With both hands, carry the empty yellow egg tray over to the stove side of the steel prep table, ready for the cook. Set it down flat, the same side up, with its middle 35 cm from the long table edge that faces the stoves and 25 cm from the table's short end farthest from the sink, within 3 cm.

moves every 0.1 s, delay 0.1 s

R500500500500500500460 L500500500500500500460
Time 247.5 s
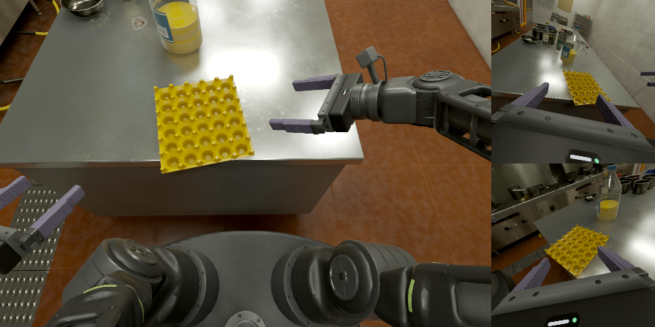C561 R522612347425552540546499589110e578538245 L413611298522539590597488481110e469544219

R499502502499501500460 L499500505499501500460e497501496
R498506504497503501460 L498502513498501500460e490503491
R496511507495505501500 L495504523496502499460e482500494
R494516510493507502460 L494506532494502498460e473494504
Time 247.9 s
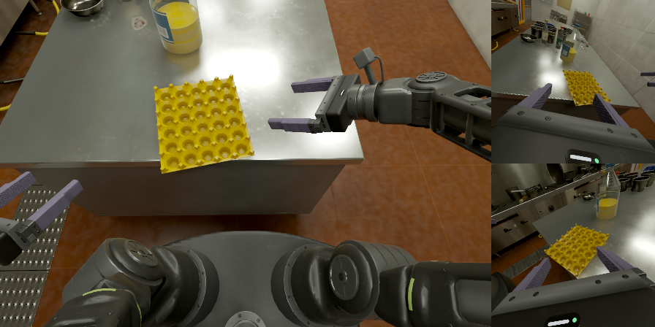C561 R521614349426553541550503587098e578538248 L411612304524542588597487479087e464544217

R493520513492509503460 L494509541492502498460
R492523515490511503460 L495512547491503499468
R491525516489511503466 L498516550491502499500
R491525516489511503500 L500519550490501498500
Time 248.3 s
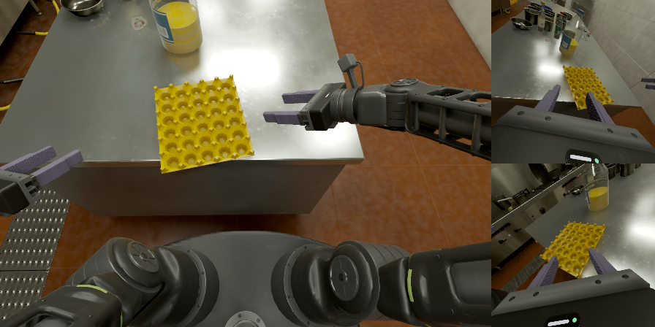C561 R517626356430557544563520575057e579537258 L410619326530554579595480477047e447539225

R492525515489511502500 L503522548490500498500
R492524515490512502500 L506525546490498498500
R492524514490512503500 L510527544491496498500
R492525513489511503500 L514529541491495498500
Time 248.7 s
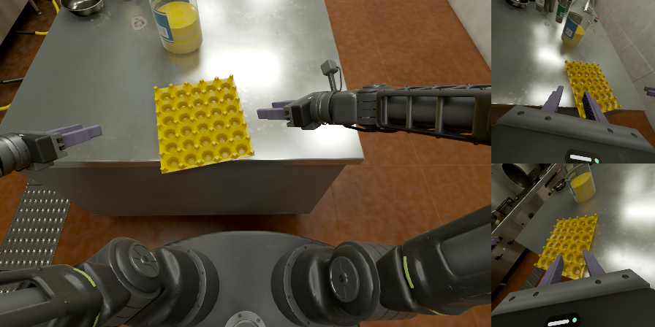C561 R514636362435561545573532560046e578538271 L412629344531563571595474482046e433536241

R492525514489511503500 L518532538491493498500
R492524514490512503500 L521534535491491497500
R491525513490512503500 L524535532492489496500
R491525513489511503500 L526535529493487495500
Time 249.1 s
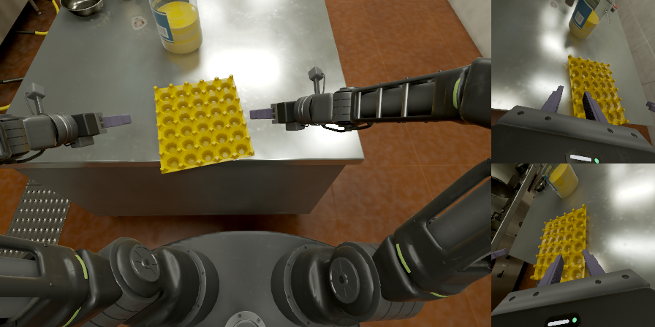C562 R510647368440566545580545540046e576541285 L421644360527571565594467497046e424538258

R492523511490510503500 L525531522494487495500
R493519509492509502500 L522526516496487496500
R495514506494507502500 L517518510497489497500
R496509503496505501500 L511512504498492498500
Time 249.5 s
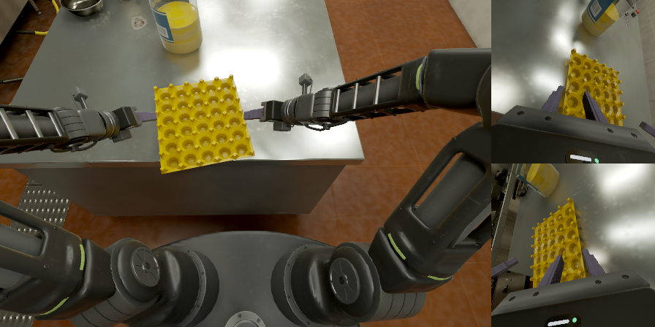C562 R506657372443570544582552523046e573545295 L430656368520574564591461517046e421540270

R498505501498503500500 L506506501499496499500
R500501500499501500500
L501499500
hold
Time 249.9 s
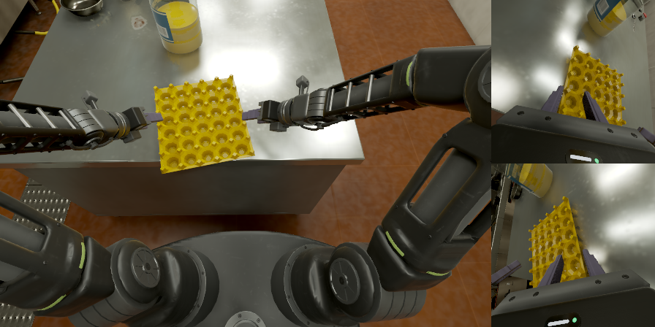C562 R506658373444571544583553519046e573545297 L432657369518575564590461521046e420541272

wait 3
R500499498 L500499498
hold
hold
R501499499
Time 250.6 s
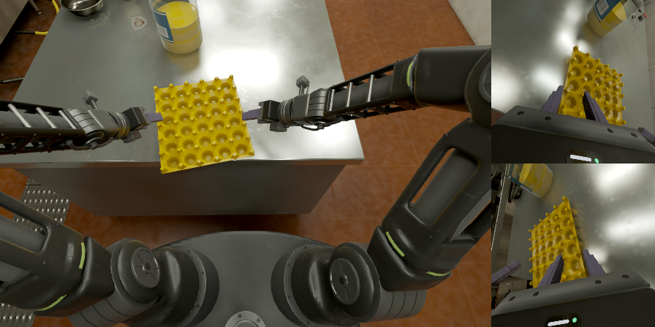C562 R506658373444571544583553520046e573545296 L432657369518575564590461521046e420541272

hold
R500501499 L501501499
R497507500 L500507500500499499500
R494514501 L500514501
R492519502 L501519504
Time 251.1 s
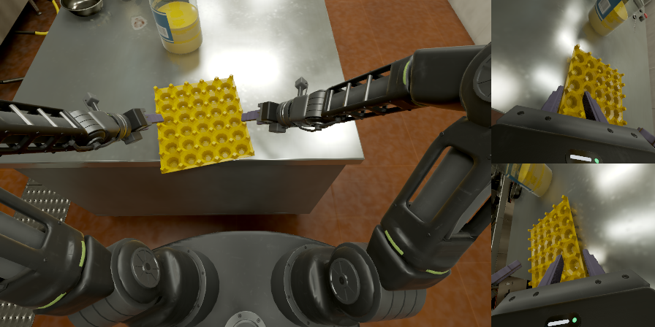C562 R504661373444571543583553520046e571547300 L432661369518575564589460521046e419542275

R491520503 L502521506
R491517505 L501518507
R493513505501500500500 L502513506
R495508503 L502508505
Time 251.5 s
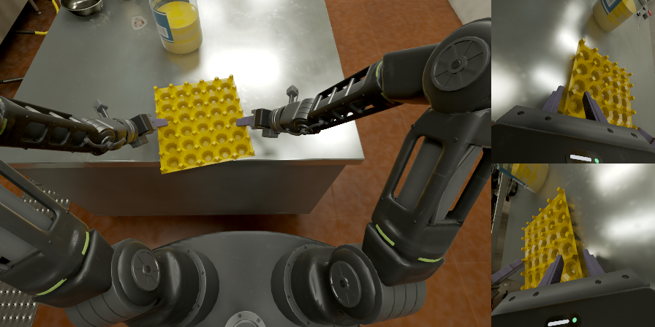C562 R500669375444571544583553520046e566551307 L433669372519575564589460521046e418546284

R496505501 L501505503500499500500
hold
R500500500
L501499499
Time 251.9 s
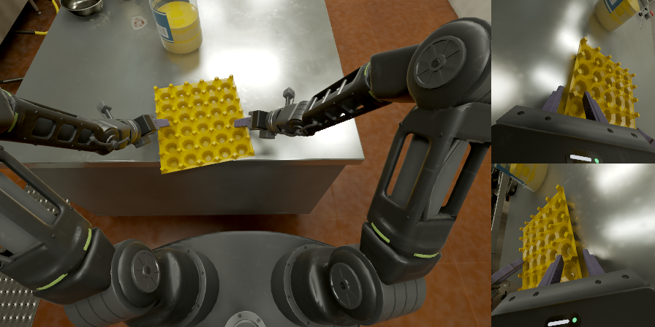C562 R499671376444571544583553520046e564552309 L433671373518575564589460522046e419547287

R500499499500500500494 L501500499500500500494
hold
hold
hold
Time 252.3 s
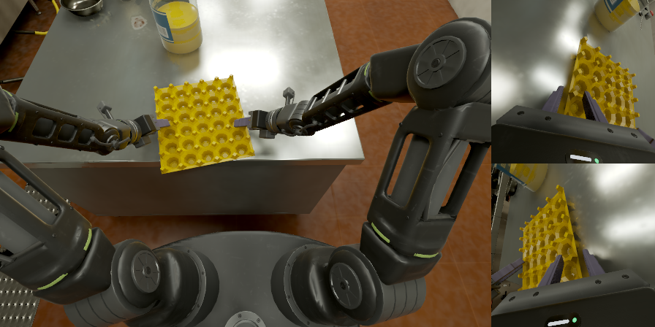C562 R499671376444571544583553520040e564552309 L433671373518575564589460522040e419547287

R501500499500500500494 L500499499501500500494
hold
R501499499500500500494 L501499499500500500494
hold
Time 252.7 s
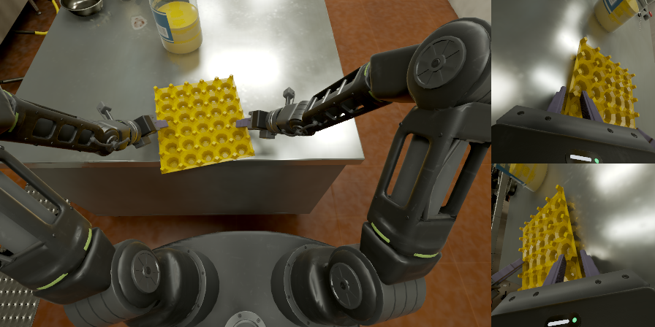C562 R499671376444571544583553520028e564552309 L433671373518574564589459522028e419547287

R500499499500500500494 L500499500500500500494
L500499499
R500500499500500500494 L500499499500500500494
hold
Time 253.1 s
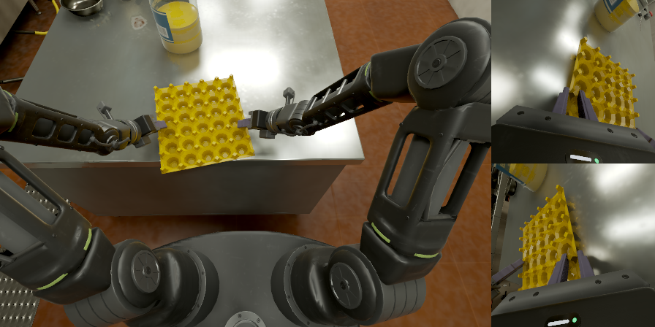C562 R499671376445571544583553520022e564552309 L433671373518575564589460522021e419547287

hold
hold
L501499499500500500494
R500499499500500501504
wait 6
R500494499 L501494499
R500489499 L501489499
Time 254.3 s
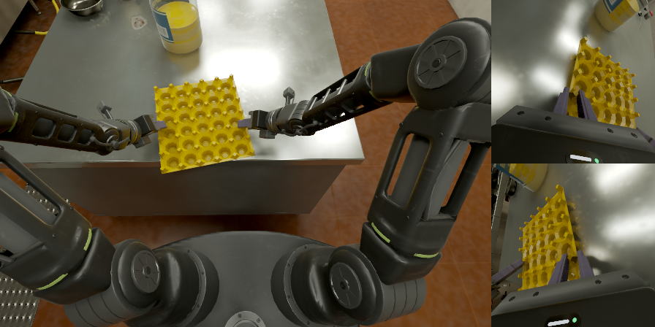C562 R499670376444571544583553520022e565551308 L433670373518575564589460522020e419547286

R501484499 L502483499
R501480499 L502480499
R500482499 L501482499
R499486499 L501486500
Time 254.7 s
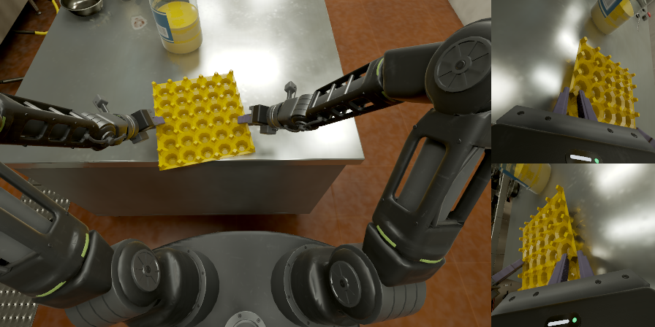C562 R500664376445571544583553520022e569549303 L433663373518575564589460522020e419544279

R500492500 L501492500
R500497499
hold
hold
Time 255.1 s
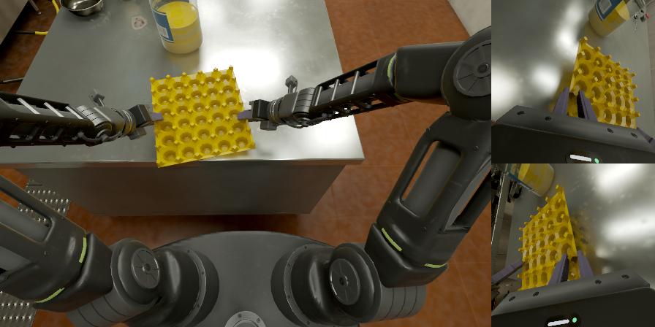C562 R500661376445571544583553520022e570548302 L433661373518575564589460522020e419543278

R494498501 L496498501
R488498503 L489498503
R481497505 L482497506
R474496508 L476495509
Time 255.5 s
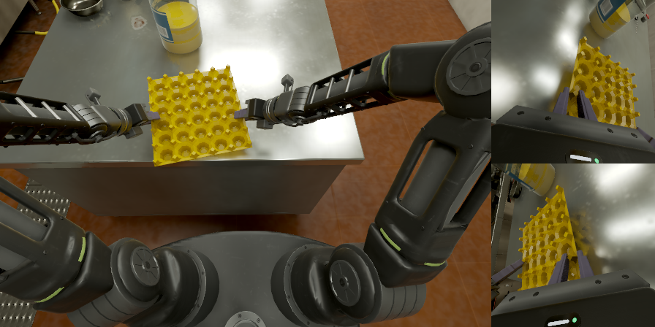C562 R495660378445571544583552519022e567549304 L428660375518575564589460522020e417544278

R467495510 L468495511
R461494512 L462495513
R456494514 L457494515
R453495515 L454494516
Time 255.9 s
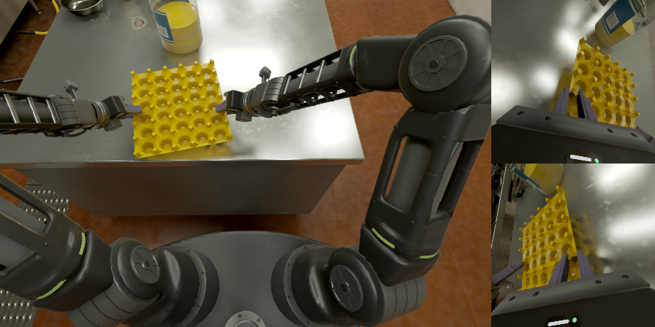C562 R478659383445571544583552519022e558552309 L412659381518575564589460521020e415546281

R451495516 L453494517
R451495516 L453495517
R452496516 L453497517
R452497516 L453498517
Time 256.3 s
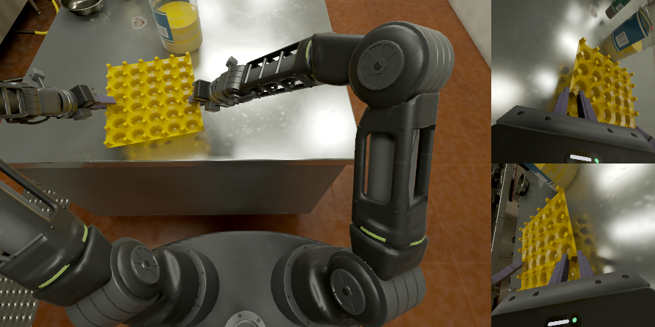C562 R457658391445572543583552519021e547559317 L390657388519575563589460521020e412552288

R451497516 L453498517
R451498515e469526513 L452498516
R451499514e466529511 L453500515
R452501514 L453503515
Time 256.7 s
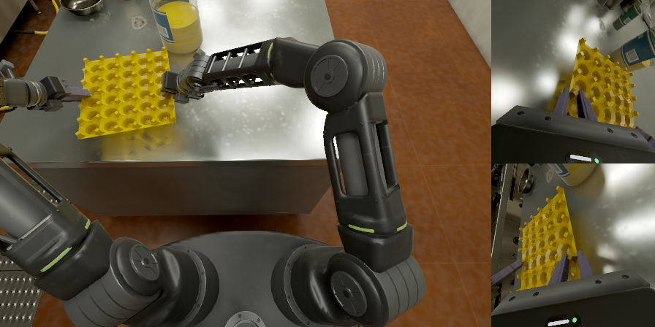C562 R435658397445572543583552519021e534572323 L368658394519575563589460522020e406564297

R457507513 L458507514
R463512511 L465512511
R474517507 L475517508
R484519505 L485520505
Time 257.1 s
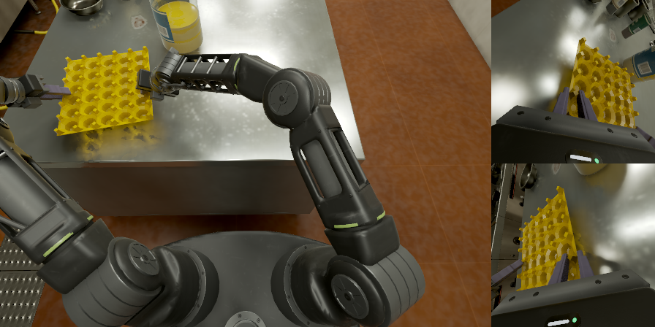C562 R418665402445572543583552519021e522587326 L352665399519575563589460521020e399581303

R492517503 L493518503
R496513501 L498514502
R499509500 L500509501
R500505499 L502505500
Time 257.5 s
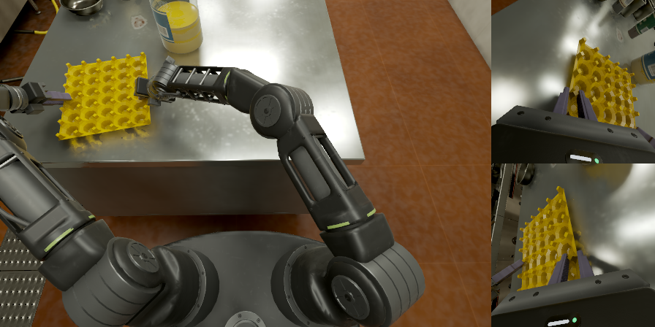C562 R416671403444570544583553520022e518593326 L350671400518574564589460521020e397588305

L502503499
R501501498
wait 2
R501502498500500500524 L502502499499499499526
hold
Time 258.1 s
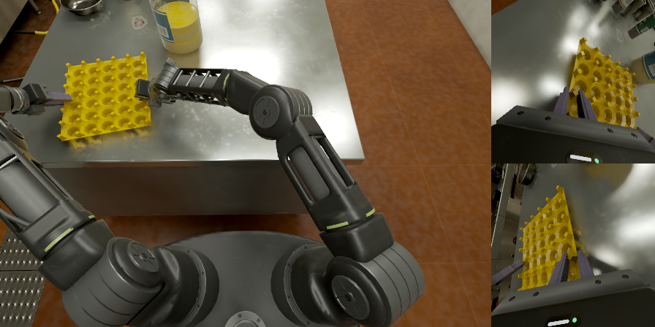C562 R416671403444570544583552520022e518593326 L349671400517574564589460522020e397588305

hold
hold
hold
hold
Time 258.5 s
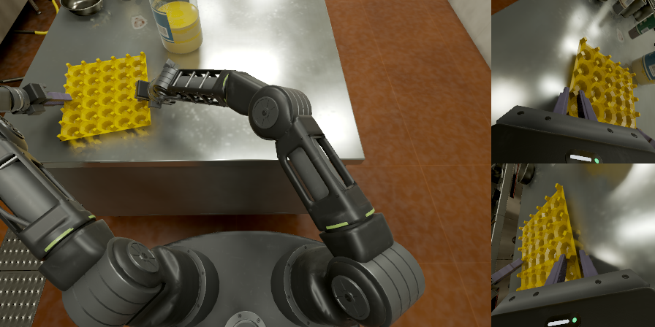C562 R416672403444571544583552520039e518594326 L349671400518574564589460522020e397588305

hold
L501499499500500500500
hold
R501498499 L501498499
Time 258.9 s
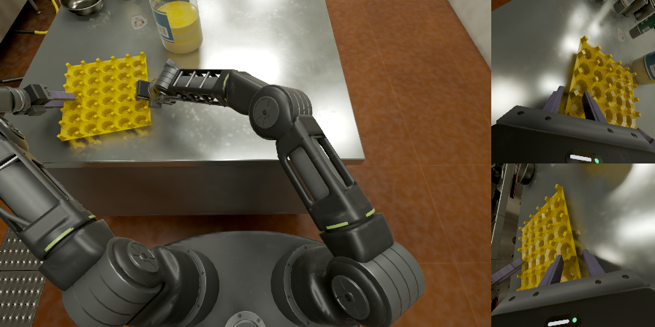C562 R416672403444570544583553520046e518593326 L350671400518575564589460522046e397588305

R503495498 L501495497
R507490495 L500489492
R511482491 L498480487
R515474487 L496472483
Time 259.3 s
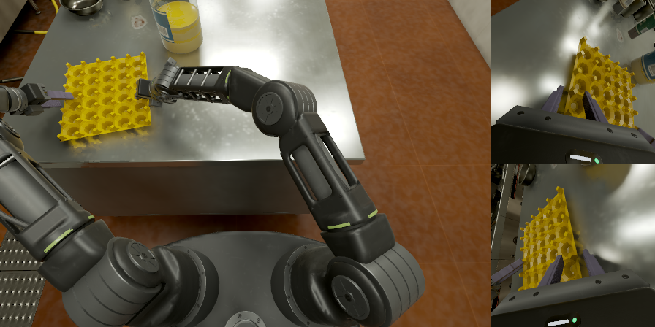C562 R419668401444570544583553520046e521587325 L349667397518575564589460522046e397584303

R517467485 L495465481
R517462486 L496461480
R516460486499500500500 L496458481
R516459486 L496458482
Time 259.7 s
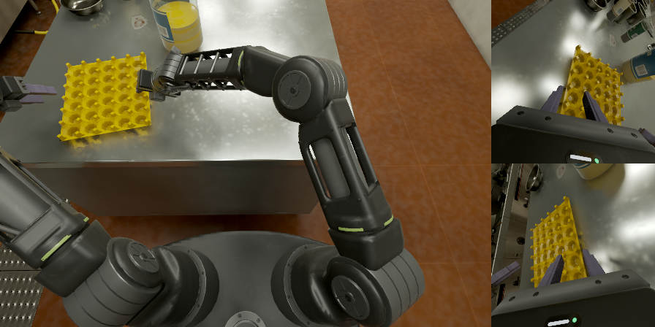C562 R426649395444570544582553520046e529572322 L346648388517575564589460522046e399572297

R513464488 L498463485
R510472491 L499470488
R507482495 L499482493
L500492497
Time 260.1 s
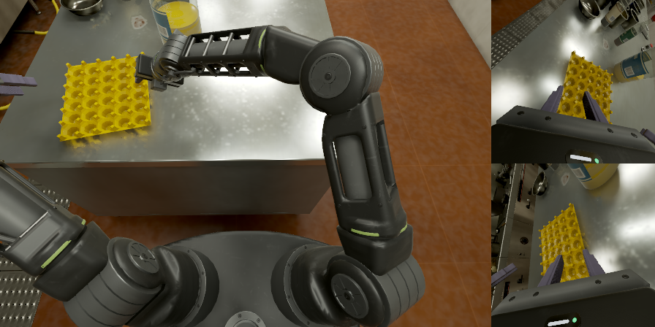C562 R430639392444570544582553520046e536564319 L345638384518575564589460522046e400566293

hold
hold
hold
hold
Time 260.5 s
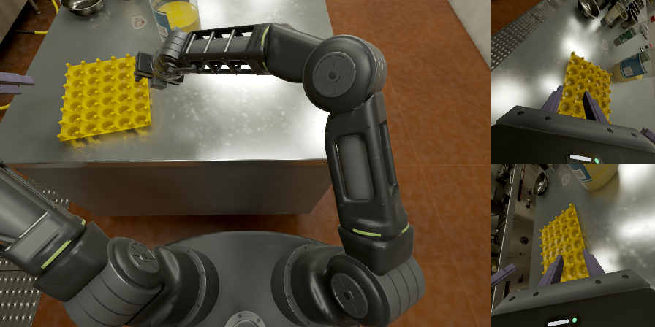C562 R430639392444571544582553520046e536564319 L345638384518575564589460522046e400566293

hold
hold
hold
hold
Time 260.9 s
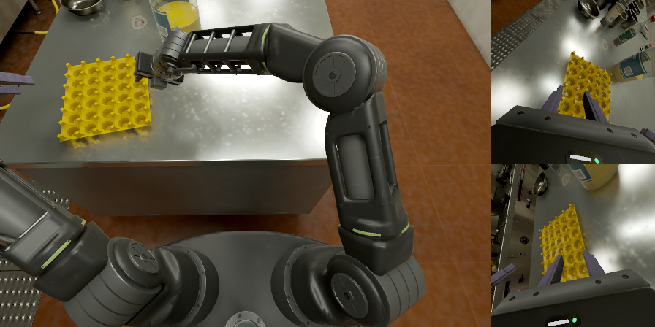C562 R430639392444571544582553520046e536564319 L345638384518575564589460522046e400566293

hold
hold
hold
hold
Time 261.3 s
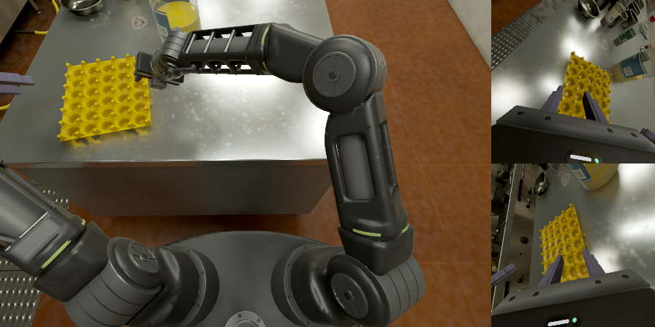C562 R430639392444571544582553520046e536564319 L345638384518575564589460522046e400566293

done
